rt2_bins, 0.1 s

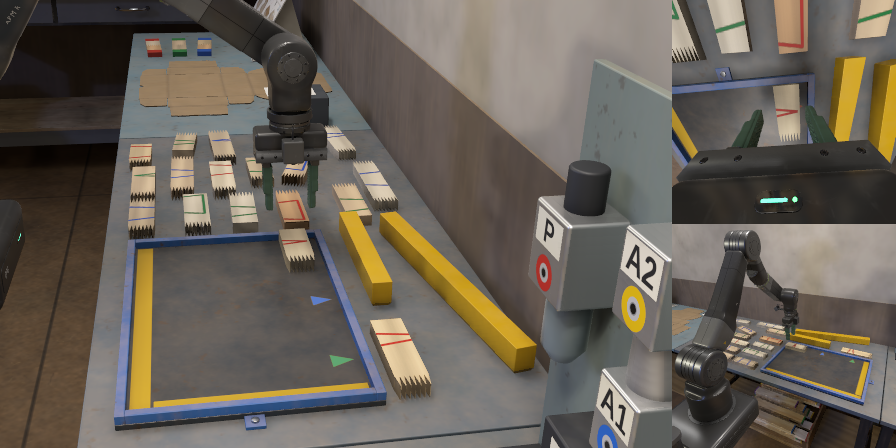R 612 -46 91, 1 0 -100, 100 0 1, 57. Base. Camera 444 -1309 619, 17 90 -41, 98 -18 2

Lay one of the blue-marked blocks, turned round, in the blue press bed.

0 125 149 128 128 129 130 123 128 128 128
